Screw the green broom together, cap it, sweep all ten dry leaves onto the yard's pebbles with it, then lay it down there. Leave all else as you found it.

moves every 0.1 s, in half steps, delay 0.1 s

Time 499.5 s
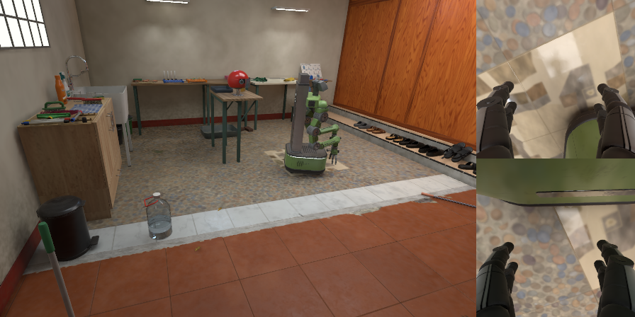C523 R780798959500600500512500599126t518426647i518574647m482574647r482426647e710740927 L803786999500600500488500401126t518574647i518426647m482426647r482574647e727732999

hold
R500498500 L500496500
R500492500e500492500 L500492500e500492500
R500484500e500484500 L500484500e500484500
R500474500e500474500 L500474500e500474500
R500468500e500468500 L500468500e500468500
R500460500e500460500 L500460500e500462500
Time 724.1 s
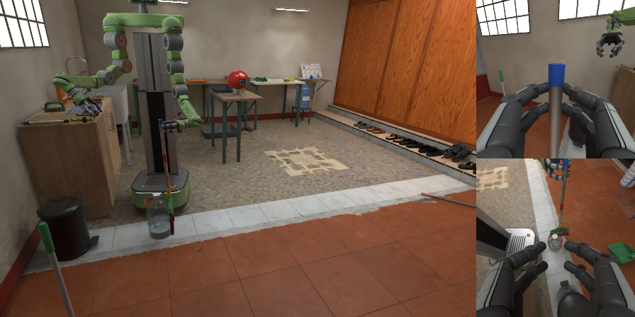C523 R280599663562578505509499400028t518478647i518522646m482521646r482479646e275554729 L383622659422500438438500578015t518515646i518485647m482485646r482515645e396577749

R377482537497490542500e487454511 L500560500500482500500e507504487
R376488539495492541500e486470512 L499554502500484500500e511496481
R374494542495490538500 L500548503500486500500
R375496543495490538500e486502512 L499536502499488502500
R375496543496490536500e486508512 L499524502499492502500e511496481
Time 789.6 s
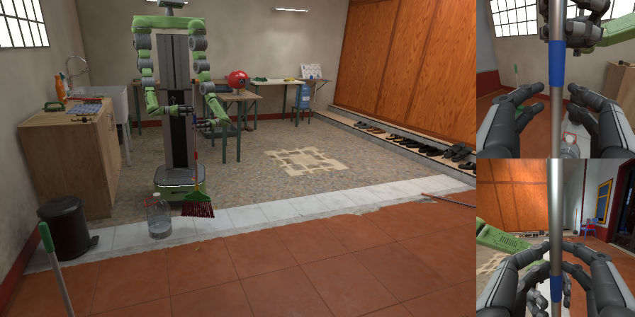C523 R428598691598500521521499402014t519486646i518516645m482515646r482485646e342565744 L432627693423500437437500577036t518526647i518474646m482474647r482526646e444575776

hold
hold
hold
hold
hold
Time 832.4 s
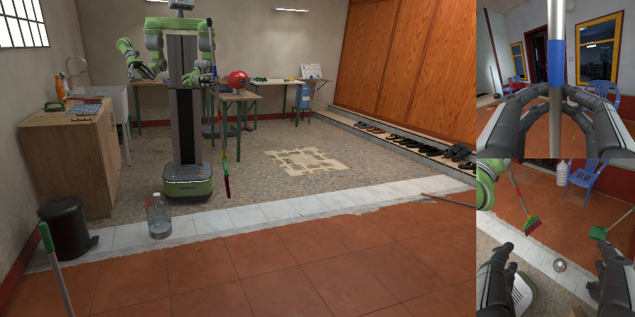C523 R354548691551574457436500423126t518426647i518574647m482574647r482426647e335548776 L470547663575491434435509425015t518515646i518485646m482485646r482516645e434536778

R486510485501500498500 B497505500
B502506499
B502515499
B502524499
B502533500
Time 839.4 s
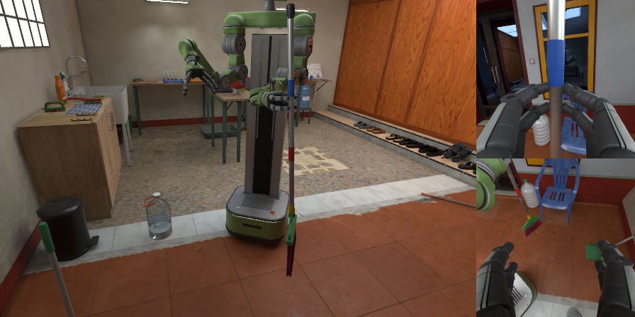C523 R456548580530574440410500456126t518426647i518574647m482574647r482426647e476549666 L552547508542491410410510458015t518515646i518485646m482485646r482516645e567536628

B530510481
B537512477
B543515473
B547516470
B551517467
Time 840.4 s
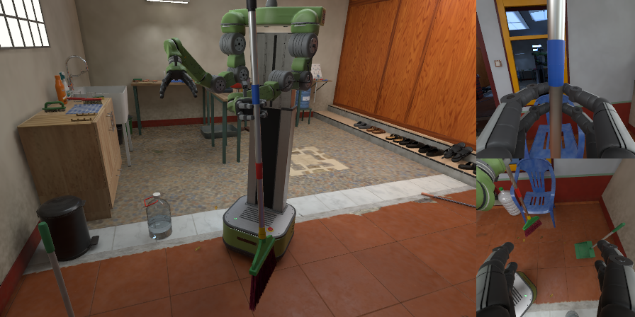C523 R434549553518574435403500474126t518426647i518574647m482574647r482426647e470549634 L514547464523491403403510476015t518515646i518485646m482485646r482516645e552536579

B555517465
B552517467
B548516470
B543514473
B537512476
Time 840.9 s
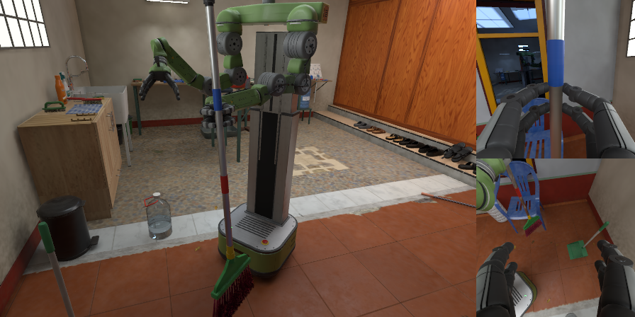C523 R418549539510574434401500486126t518426647i518574647m482574647r482426647e463549615 L486547441511491401401510488015t518515646i518484646m482485646r482516645e538536551

B530510480
B523508485
B515505491
B507503495
hold
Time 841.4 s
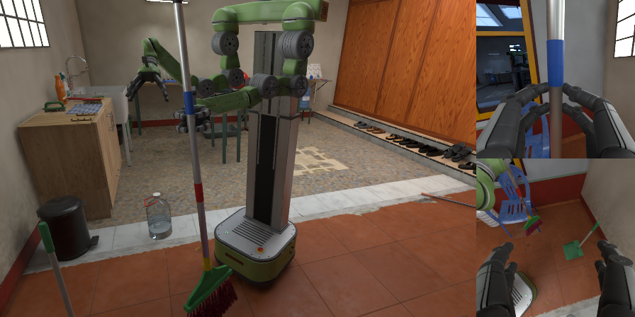C523 R408549532506574433400501492126t518426647i518574647m482574647r482426647e459548606 L470548430505491401401510494015t518515646i518484646m482485646r482516645e529536536

hold
hold
hold
hold
hold
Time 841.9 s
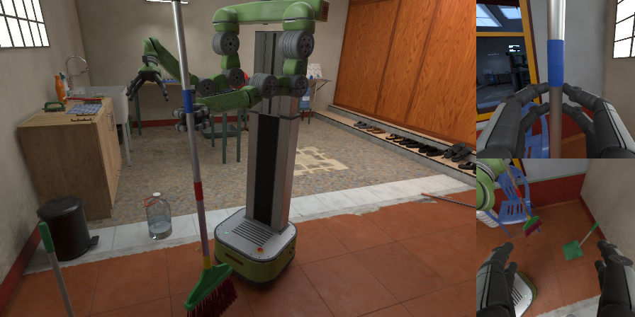C523 R408548533505574433400500493126t518426647i518574647m482574647r482426647e458548605 L469547430504491401401510495015t518515646i518485646m482485646r482516645e528536536

hold
hold
hold
hold
R502504501e498506499 L503504502e497506498
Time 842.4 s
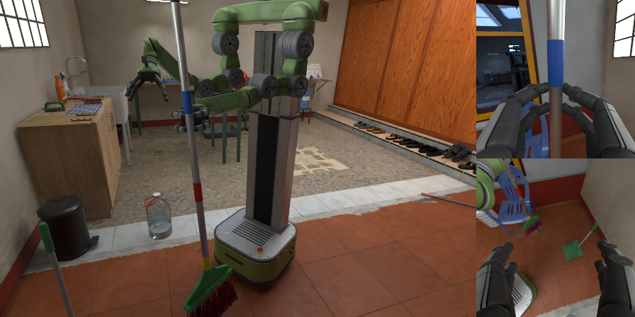C523 R408549533505574433400500493126t518426647i518574647m482574647r482426647e458548605 L469547430504491401401510495015t518515646i518485646m482485646r482516645e528536536

R502514501e498514499 L502512501e497514498
R502522501e498524499 L502520501e498524499
R503528502e498530499 L502524501e498530499
R503534502e498536499 L503532502e498536499
R503540502e498542499 L503540502e497542498
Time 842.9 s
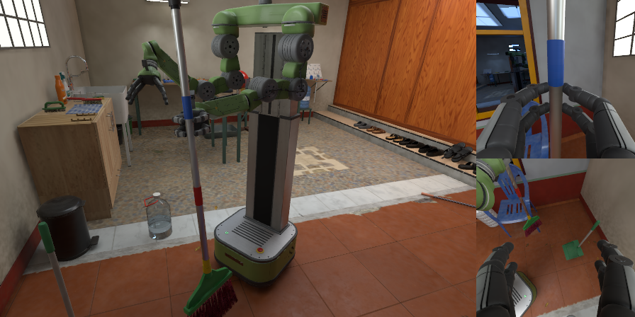C523 R408553533505574433400500493126t518426647i518574647m482574647r482426647e458553605 L469552430504491401401510495015t518515646i518485646m482485646r482516645e528540536

R503548502e498548499 L503548502e497546498
R502554501e500552500 L502554501e497550498
R502552501e500550500 L502550501e497550498
R502546501e498548499 L502544501e498548499
R503540502e497546498 L503538502e498546499
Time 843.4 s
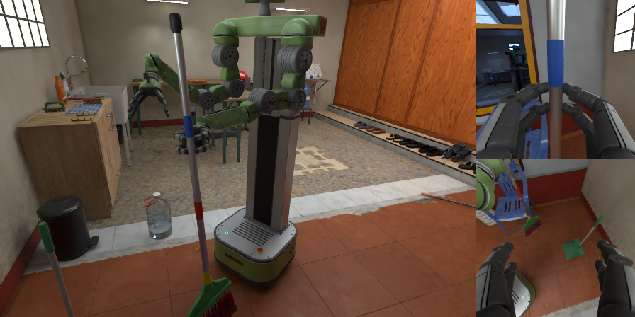C523 R408566533505574433400500493126t518426647i518574647m482574647r482426647e459565606 L469565430504491400401510495015t518515646i518485646m482485646r482516645e528552536

R503544502e498548499 L503542502e498548499
R503544502e498546499 L503542502e498548499
R502546501e498546499 L502544501e497548498
R502544501e498546499 L502544501e497546498
R502546501e498548499 L502544501e498546499
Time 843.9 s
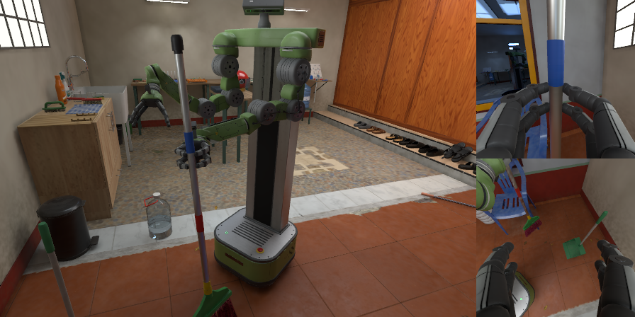C523 R408578533505574433400500493126t518426647i518574647m482574647r482426647e459577606 L469577430504491401401510495015t518515646i518485646m482485646r482516645e528564536

R503542502e498546499 L503540502e498546499
R503544502e498546499 L503542502e498546499
R503542502e498544499 L503540502e498544499
R502540501e497542498 L502540501e498544499
R502542501e498544499 L502540501e497544498
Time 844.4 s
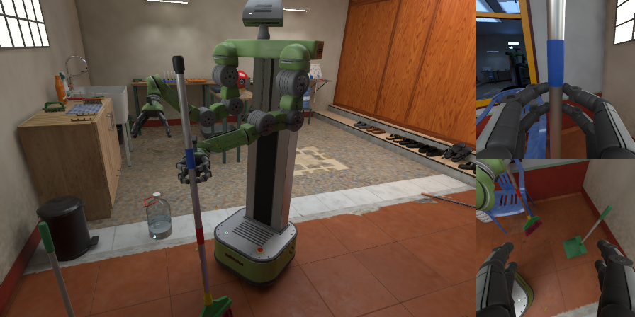C523 R408590533505574433400500493126t518426647i518574647m482574647r482426647e459589606 L469589430504491401401510495015t518515646i518485646m482485646r482516645e528576536

R502542501e498544499 L502542501e498544499
R502542501e498544499 L503540502e498544499
R502542501e498544499 L503540502e498544499
R503542502e498544499 L503540502e498544499
R503542502e498544499 L502540501e497544498
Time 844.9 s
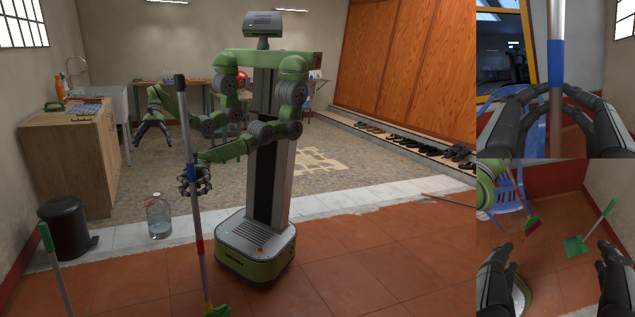C523 R408601533505574433400500493126t518426647i518574647m482574647r482426647e459600606 L469600430504491401401510495015t518515646i518485646m482485646r482516645e528587536

R502540501e498542499 L502538501e498542499
R502542501e498542499 L502540501e497542498
R502538501e498540499 L502536501e498542499
R503538502e498542499 L502538501e498542499
R503538502e498542499 L502538501e498542499
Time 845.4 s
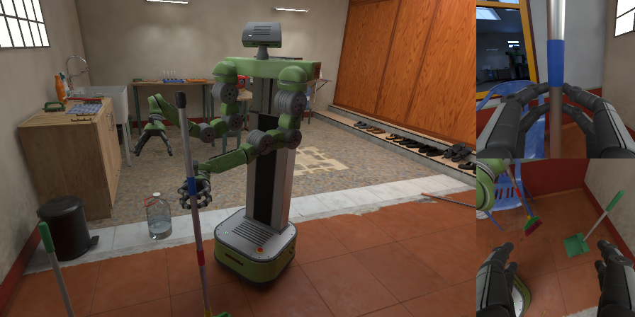C523 R408612533505574433400500493126t518426647i518574647m482574647r482426647e459611606 L469611430504491401401510495015t518515646i518485646m482485646r482516645e528598536

R502542501e498544499 L503540502e498542499
R502540501e498542499 L502538501e498542499
R502538501e498540499 L502538501t500473485i501538476m501534482e498542499
R502540501e500540500 L502538501e498542499
R502538501e498540499 L503536502e498540499
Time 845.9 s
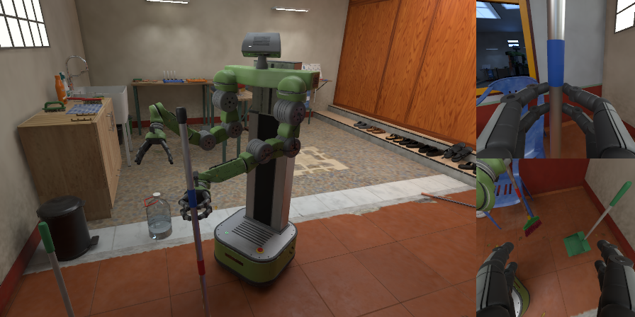C523 R408623533505574433400500493126t518426647i518574647m482574647r482426647e459622606 L469622430504491401401510495015t518515646i518485646m482485646r482516645e528609536

R502536501e498540499 L502534501e498540499
R502536501e498540499 L502534501e498538499
R503534502e498538499 L503532500e498538499
R503526502e497532498 L503524500e500534500
R502518501e497524498 L502516501e500528500
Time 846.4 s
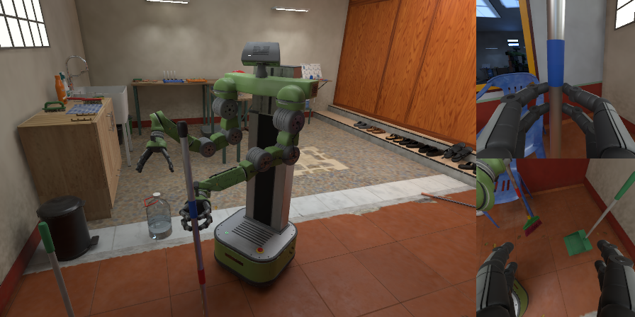C523 R408633533505574433400500493126t518426647i518574647m482574647r482426647e459632605 L469631430504491401401510495015t518515646i518484646m482485646r482516645e528619536

R502510501e497514498 L503508502e499516502
hold
hold
R502500501 L502498501
hold
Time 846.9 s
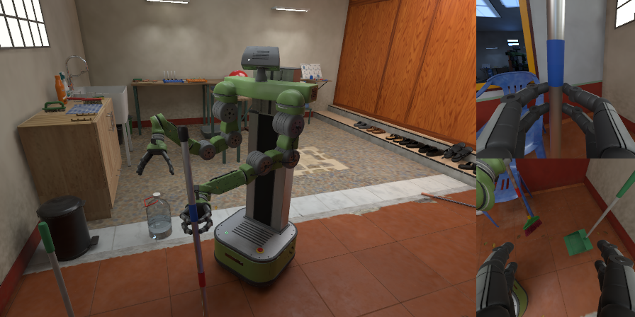C523 R408635533505574433400500493126t518426647i518574647m482574647r482426647e458635605 L469634430504491401401510495015t518515646i518484646m482485646r482516645e529623536

hold
hold
hold
hold
hold
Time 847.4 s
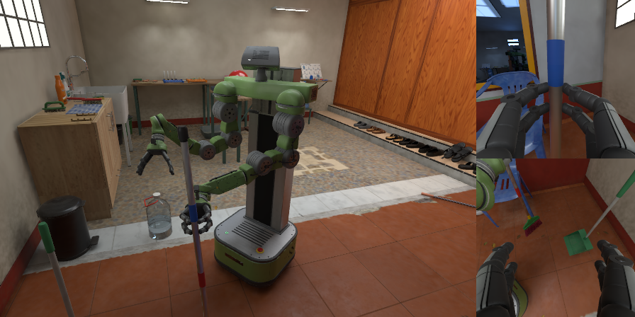C523 R408635533505574433400500493126t518426647i518574647m482574647r482426647e458635605 L469634430504491401401510495015t518515646i518484646m482485646r482516645e528623536

hold
hold
hold
hold
L490500503498500499500
Re498498499 L475504507497502498500e484520496
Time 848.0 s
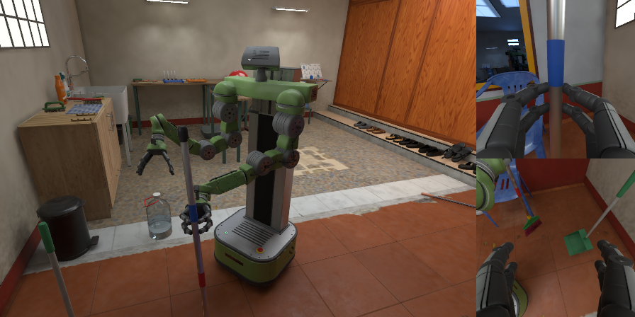C523 R408636533505574433400500493126t518426647i518574647m482574647r482426647e458635605 L469634430504491401401510495015t518515646i518484646m482485646r482516645e528623536

L452512512496504495500
L437518516495506494500
L430518516495508494500
L434526517495508494500
L450530515
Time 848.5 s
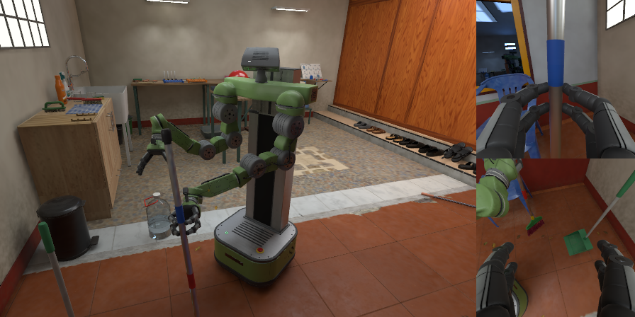C523 R408636533505574433400500493126t518426647i518574647m482574647r482426647e458635605 L456638433501488401401514498015t518515646i518484646m482485646r482516645e520626534

L468536514497502498500
L482538512
L489542512
L492540511
L494536508
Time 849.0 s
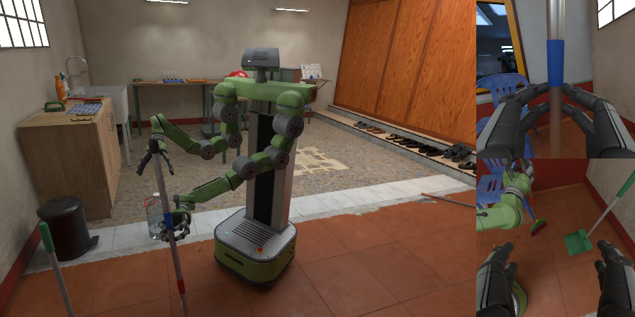C523 R408636533505574433400500493126t518426647i518574647m482574647r482426647e458635605 L448648436499486401401515499015t518515646i518484646m482485646r482516645e512628532

L495524507
L499516504
L500508503
Le517542507
hold
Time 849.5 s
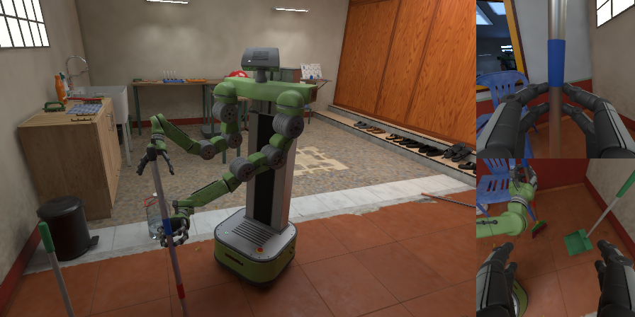C523 R408636533505574433400500493126t518426647i518574647m482574647r482426647e458635605 L446654437498486401401515499015t518515646i518485646m482485646r482515645e509630532

Le519542508
hold
hold
hold
L503498502500500500500 B496501493
B489504482
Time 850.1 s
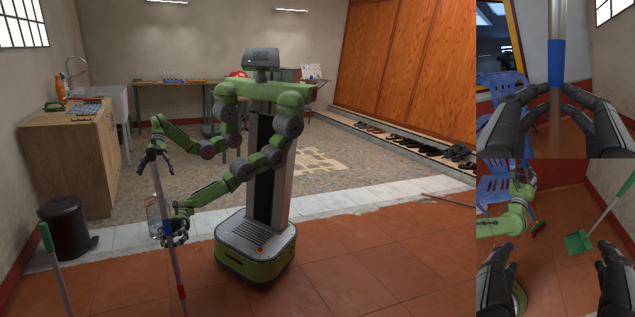C523 R408636533505574433400500493126t518426647i518574647m482574647r482426647e458635605 L446654437498486401401516500015t518515646i518484646m482485646r482515645e509630532

B481507467
Li501538476m501536480 B475510454
L506494502 B469512443
B464515434
L503496500502500501500 B459517427
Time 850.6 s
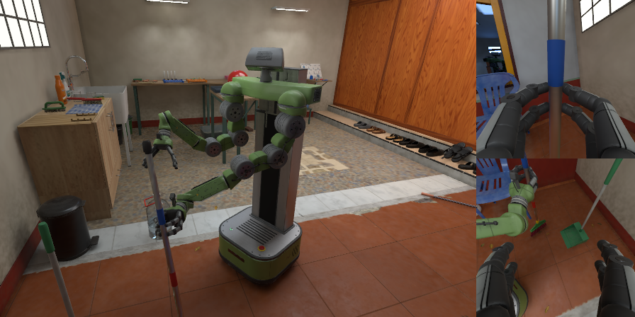C523 R409636555497574433400500505126t518426647i518574647m482574647r482426647e468635620 L435655455486486402402516512015t518515646i518484646m482485647r482515645e509630541

B457518422
B456518420
B457519420
B458518423
B461517428
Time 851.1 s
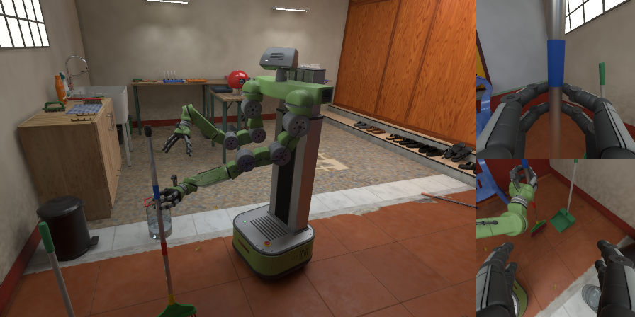C523 R421635601479574436405501532126t518426647i518574647m482574647r482426647e496635648 L419654499460486409409516538015t518515646i518484646m482485647r482515645e514630561

B465514437
B471512446
B477509458
B484506470
B491503484
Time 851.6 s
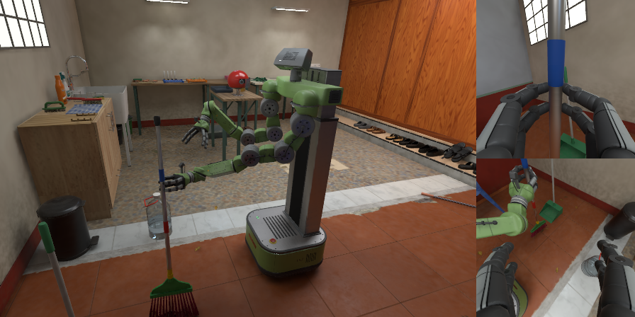C523 R439635634465574442414500552126t518426647i518574647m482574647r482426647e522635664 L415654534441486420419515557015t518515646i518484646m482485647r482515645e521630575

B495502490
Li501538476m501536480r501466481 B491503483
B482507467
B472511450
L509490501 B465515437
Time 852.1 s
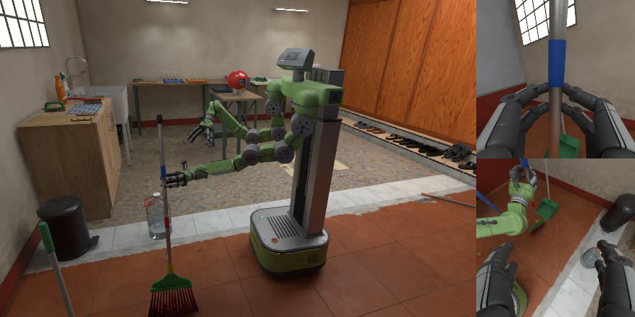C523 R445636644462574445418501558126t518426647i518574647m482574647r482426647e531635668 L414655546435487425424516563015t518515646i518485646m482485647r482515645e524630579

B460516430
B460517428
B462516431
B467514439
B473511451
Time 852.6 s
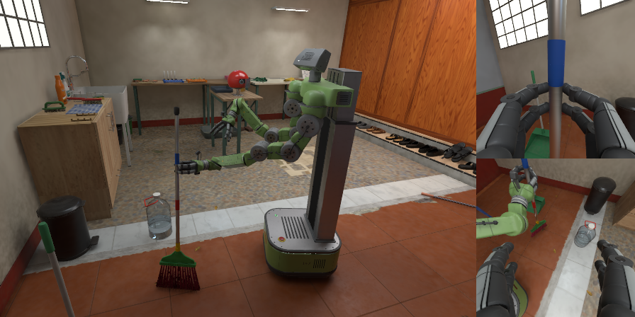C523 R477635673449574456435500576126t518426647i518574647m482574647r482426647e565635676 L423654586420486442441516579015t518515646i518485646m482485647r482515645e536630592

B482507467
B492503484
B499499497
B501494501
B500489501
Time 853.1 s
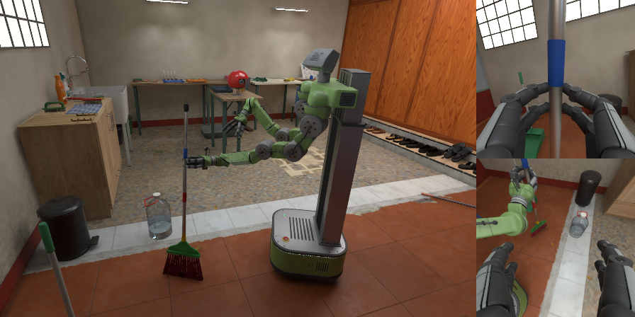C523 R492635683445574461443500582126t518426647i518574647m482574647r482426647e580635677 L429654602414486451449515585015t518515646i518485646m482485647r482515645e542630596

B499484500
B498480500
B498475500
B498470500
B498466500
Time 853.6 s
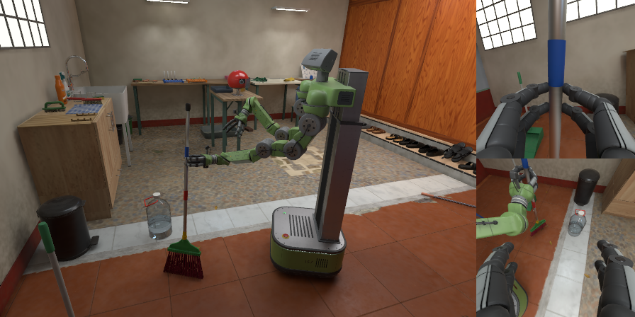C523 R493636692445574461443500582126t518426647i518574647m482574647r482426647e581635686 L431655610414486451449516585015t518515646i518485646m482485647r482515645e544630604

B497462500
B497457500
B497453500
B497450500
B496446500
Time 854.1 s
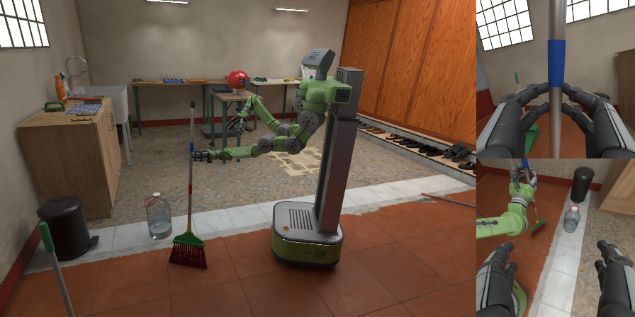C523 R497635712445574461443500582126t518426647i518574647m482574647r482426647e585635706 L434655630414486451449516585015t518515646i518485646m482485647r482515645e548630624

B496443500
B496440500
B496437500
B496433501
L503496500 B496431501
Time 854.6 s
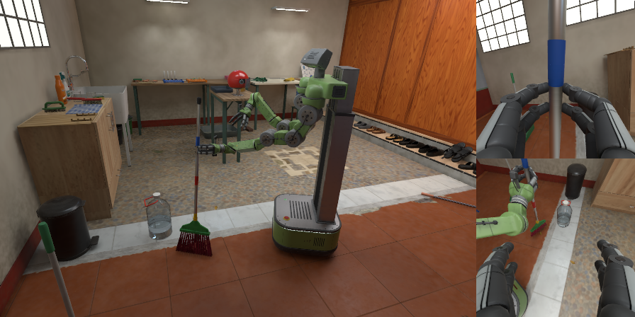C523 R503636741445574461443500582126t518426647i518574647m482574647r482426647e591635735 L440655659414486451449516585015t518515646i518485646m482485647r482515645e554630654

B496429500
B495428500
B495426500
B495425500
B495424500
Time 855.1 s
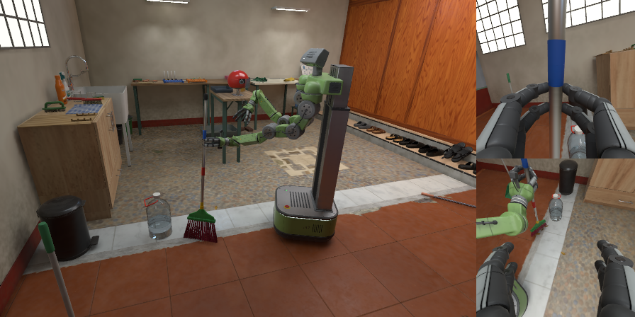C523 R509636777445574461442500582126t518426647i518574647m482574647r482426647e598635771 L447655695414486451449516585015t518515646i518485646m482485647r482515645e561630689

B495423500
B495422500
B495422500
B495423500
B495424500
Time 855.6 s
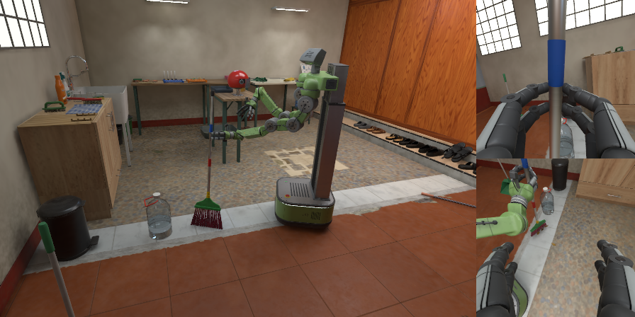C523 R517636816445574461442500582126t518426647i518574647m482574647r482426647e605635810 L455655734414486451449516585015t518515646i518485646m482485647r482515645e568630729

B495424500
B496425501
B496427501
B496429500
B495431500
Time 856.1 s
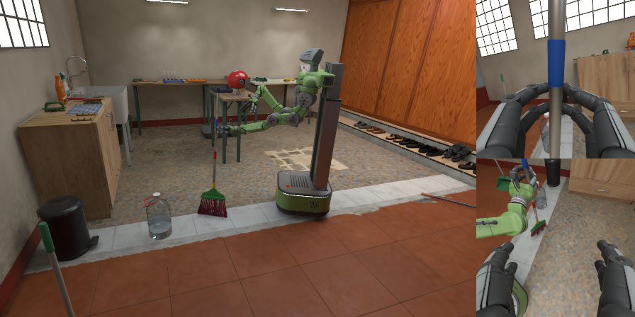C523 R524636854445574461442501582126t518426647i518574647m482574647r482426647e612635848 L462654772414486451449516584015t518515646i518485646m482485647r482515645e575630767

Lt500474486i501537477m501536479r501466481 B495433500
B496435500
B496438500
B496441500
B496445500
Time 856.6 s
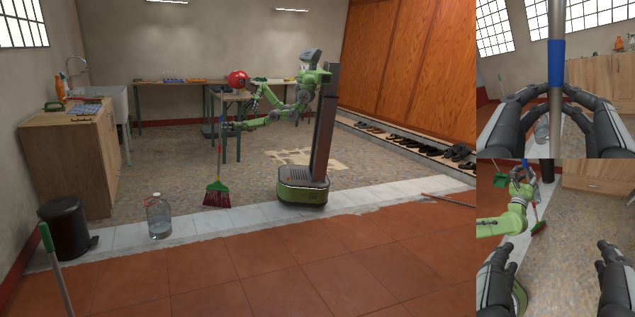C523 R530636888445574461442500582126t518426647i518574647m482574647r482426647e618635882 L468654806414486451449516584015t518515646i518485646m482485646r482515645e582630800

B497448500
B497452500
B497456500
B497460500
B498464500
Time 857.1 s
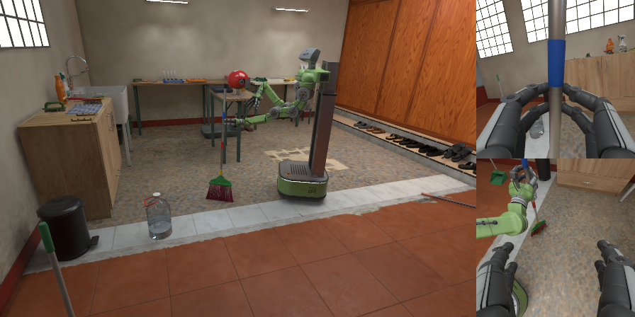C523 R535636913445574461442501582126t518426647i518574647m482574647r482426647e623635908 L473655832414486451449516584015t518515646i518485646m482485646r482515645e587630826

B498468501
B499473500
B499478500
B499482500
B499487501
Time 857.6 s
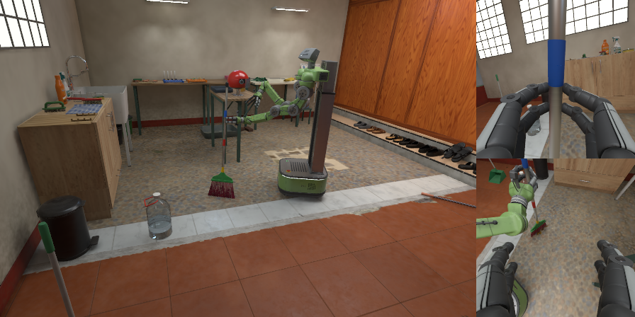C523 R538636929445574461442501582126t518426647i518574647m482574647r482426647e626635923 L476654847414486451449516584015t518515646i518485646m482485646r482515645e589630841

B499492500
hold
hold
hold
hold
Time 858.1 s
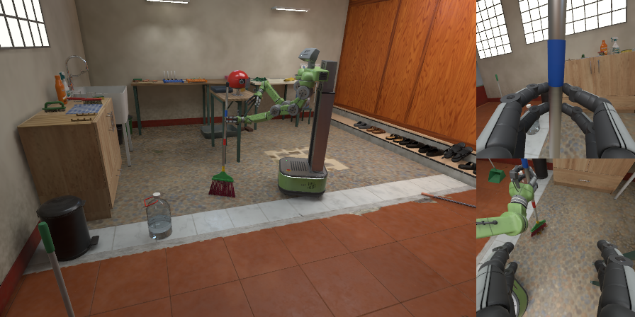C523 R539636932445574461442500582126t518426647i518574647m482574647r482426647e627635927 L477654850414486450449516584015t518515646i518485646m482485646r482515645e590630845

hold
L501490496
L500480490e507506490
L500464483502500501500e516514482
L499454477e520516480
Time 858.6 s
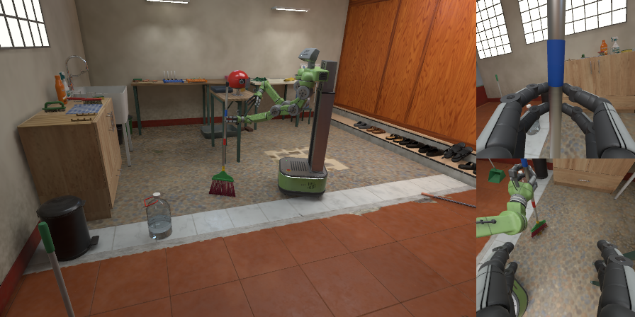C523 R539636932445574461442501582126t518426647i518574647m482574647r482426647e627635927 L476653850414487451449516584015t518515646i518484646m482485646r482516646e591630844

L497446476e518512478
L497446473e514506480
L496448460500498500500
L496452443502494501500
L495458420500486503500
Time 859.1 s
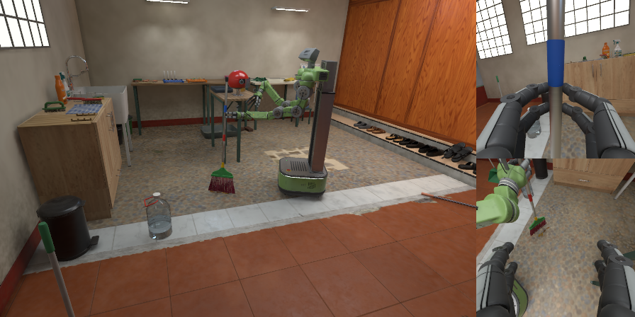C523 R539636932445574461442500582126t518426647i518574647m482574647r482426647e627635927 L475641843414488450449514585015t518515646i518484646m482485646r482516646e596632838

L496462403499482502500
L496464392500480500500
L499464388500478500500
L502464388499478502500
L506464389500478503500
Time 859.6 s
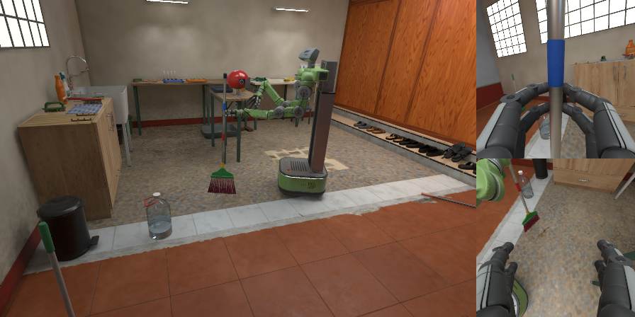C523 R539636932445574461442500582126t518426647i518574647m482574647r482426647e627635927 L474632818423488438437513576015t518515646i518484646m482485646r482516646e595630831

L510466389502478501500
L515464390502478501500
L518464390502478501500
L521466392500478500500
Re497502500 L525464393500478500500e489480470
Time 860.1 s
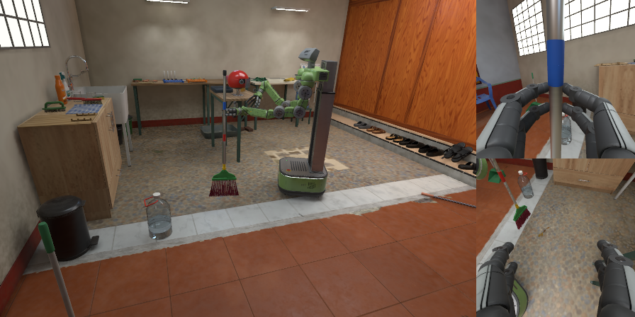C523 R539636932445574461442500582126t518426647i518574647m482574647r482426647e627635927 L477624789436489424423511563015t518515646i518484646m482485646r482516646e593628823

L530464393500478500500
L532466397502478501500
L532470404502480501500
L525472427500484500500
L518480451500488500500
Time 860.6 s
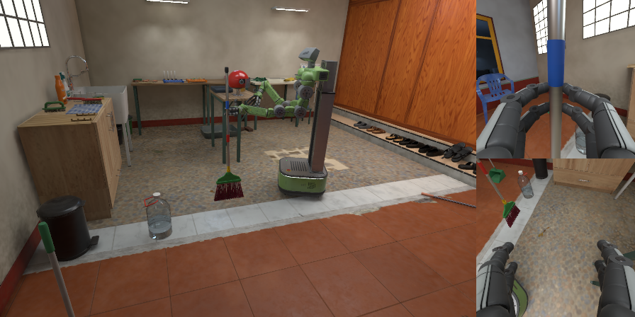C523 R539636932445574461442500582126t518426647i518574647m482574647r482426647e627635927 L484616762452490413413510548015t518515646i518485646m482485646r482516646e592624815

L509488477
hold
hold
hold
hold
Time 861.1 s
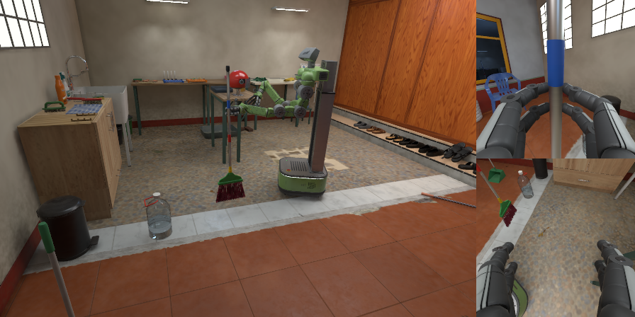C523 R539636932445574461442500582126t518426647i518574647m482574647r482426647e627635927 L486614756456491411410510543015t518515646i518484646m482485646r482516646e591623813

hold
L503498502
hold
hold
Li501537477m501535480r501465480
